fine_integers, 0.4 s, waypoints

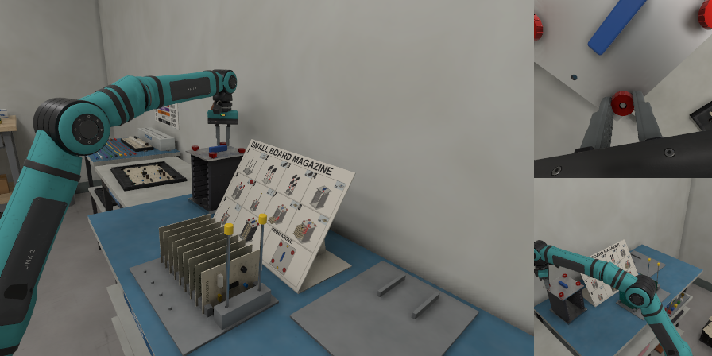R 878 157 215, 0 0 -100, -75 67 0, 24. Base. Camera 120 -718 463, 72 61 -32, 66 -75 4
87761,15744,21513,12833,-28619,29,2424,0,0,0

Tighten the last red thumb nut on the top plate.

87706,15743,21515,12650,-28706,41,3916,3,-1,-1
